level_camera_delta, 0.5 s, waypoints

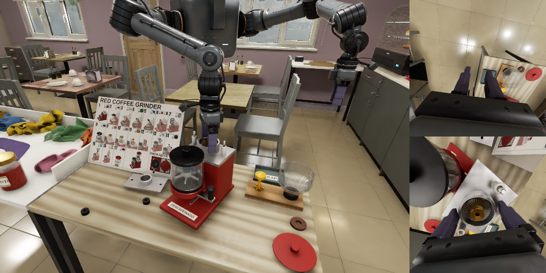R 17 382 679, -1 100 -1, -22 0 98, 90. L 511 266 809, 0 100 0, -30 0 -96, 34. Base. Camera 1344, 0 47 88, 100 -1 0

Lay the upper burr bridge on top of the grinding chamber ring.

R450449504500494500476 L500500500500500500500
